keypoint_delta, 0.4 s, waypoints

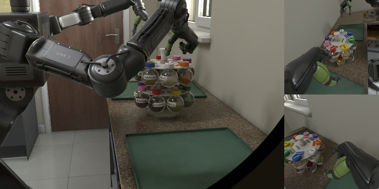R 125 163 1070, -27 82 50, 88 0 47, 38, tips 15 10 124, 15 83 126, 7 43 74, -10 40 66, -22 39 59. L -8 149 1540, -22 94 -26, -76 0 66, 48, tips 15 -4 124, 15 -89 126, 7 -43 74, -10 -40 66, -22 -39 59. Base. Camera 489, 0 29 96, 100 0 0

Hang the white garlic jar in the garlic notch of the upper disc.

done
